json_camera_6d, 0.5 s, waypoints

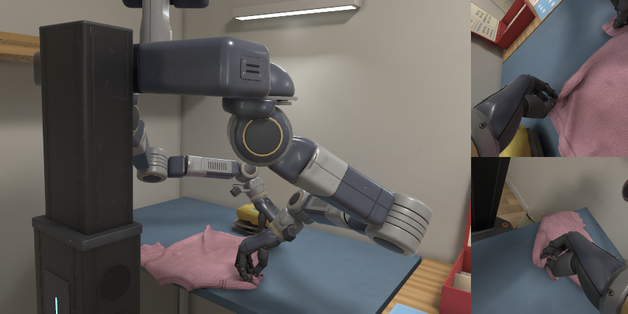R 40 314 1039, -9 98 20, -98 -12 17, 0, tips 15 48 121, 28 51 124, 4 56 125, -13 51 122, -28 52 109. L 105 271 1281, -8 97 24, -83 -20 52, 0, tips 20 -49 121, 29 -58 126, 4 -51 123, -12 -49 122, -27 -51 110. Base. Camera 484, 4 -99 -16
{"right": {"position": [0.040, 0.314, 1.039], "rotation": [-0.195, 0.179, -0.964, -0.977, -0.123, 0.175], "gripper": 0.000, "thumb": [0.015, 0.048, 0.121], "index": [0.028, 0.051, 0.124], "middle": [0.004, 0.056, 0.125], "ring": [-0.013, 0.051, 0.122], "little": [-0.028, 0.052, 0.109]}, "left": {"position": [0.105, 0.271, 1.281], "rotation": [-0.546, 0.159, -0.822, -0.834, -0.198, 0.515], "gripper": 0.000, "thumb": [0.020, -0.049, 0.121], "index": [0.029, -0.058, 0.126], "middle": [0.004, -0.051, 0.123], "ring": [-0.012, -0.049, 0.122], "little": [-0.027, -0.051, 0.110]}, "base": [0.000, 0.000, 0.000]}

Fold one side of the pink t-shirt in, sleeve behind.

{"right": {"position": [0.041, 0.318, 1.038], "rotation": [-0.193, 0.178, -0.965, -0.978, -0.117, 0.174], "gripper": 0.000, "thumb": [0.020, 0.072, 0.107], "index": [0.019, 0.037, 0.117], "middle": [0.005, 0.045, 0.120], "ring": [-0.013, 0.050, 0.122], "little": [-0.028, 0.053, 0.109]}, "left": {"position": [0.105, 0.271, 1.281], "rotation": [-0.546, 0.160, -0.822, -0.834, -0.199, 0.515], "gripper": 0.000, "thumb": [0.020, -0.072, 0.107], "index": [0.020, -0.037, 0.116], "middle": [0.005, -0.045, 0.120], "ring": [-0.012, -0.049, 0.122], "little": [-0.027, -0.051, 0.110]}, "base": [0.000, 0.000, 0.000]}
